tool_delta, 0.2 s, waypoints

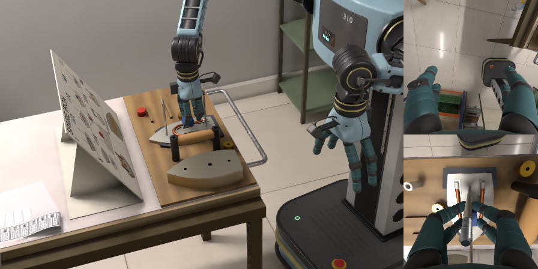R -88 989 1407, 0 100 0, 27 0 -96, 4, tips 19 -11 129, 19 9 129, -19 17 131, -19 -18 131. L 239 779 919, 0 100 0, -44 0 90, 112, tips 19 66 131, 19 -66 131, -19 -66 131, -19 66 131. Base. Camera 1057, -4 60 80, 100 6 0

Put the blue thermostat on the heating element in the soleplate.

R500500518500499499496t500509496i500486492m500477489r500524489 L500500500500500500500 B500500500
